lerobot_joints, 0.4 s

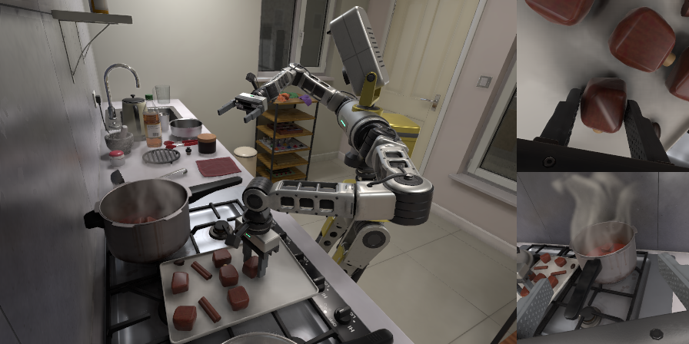R joints 116 31 -106 109 -133 18 67, 501 77 331, 53 80 -27, 84 -55 1, 110. L joints 103 85 -112 97 -90 82 56, 378 480 65, 0 0 -100, 70 -71 0, 45. Torso joints 459. Base. Camera 354 988 582, 5 -89 -45, -99 -8 6
{"right_j1.pos": 116.3, "right_j2.pos": 30.9, "right_j3.pos": -106.0, "right_j4.pos": 108.8, "right_j5.pos": -133.4, "right_j6.pos": 17.6, "right_j7.pos": 67.3, "right_grip.pos": 100, "left_j1.pos": 103.5, "left_j2.pos": 85.0, "left_j3.pos": -111.8, "left_j4.pos": 96.8, "left_j5.pos": -89.9, "left_j6.pos": 81.6, "left_j7.pos": 56.2, "left_grip.pos": 41, "t1.pos": 458.5, "forward.pos": 0.0, "left.pos": 0.0, "turn_left.pos": 0.0}

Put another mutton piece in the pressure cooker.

{"right_j1.pos": 115.9, "right_j2.pos": 31.0, "right_j3.pos": -105.9, "right_j4.pos": 108.9, "right_j5.pos": -133.8, "right_j6.pos": 17.7, "right_j7.pos": 67.4, "right_grip.pos": 100, "left_j1.pos": 108.5, "left_j2.pos": 83.7, "left_j3.pos": -107.3, "left_j4.pos": 96.7, "left_j5.pos": -88.7, "left_j6.pos": 88.7, "left_j7.pos": 57.3, "left_grip.pos": 39, "t1.pos": 460.2, "forward.pos": 0.0, "left.pos": 0.0, "turn_left.pos": 0.0}
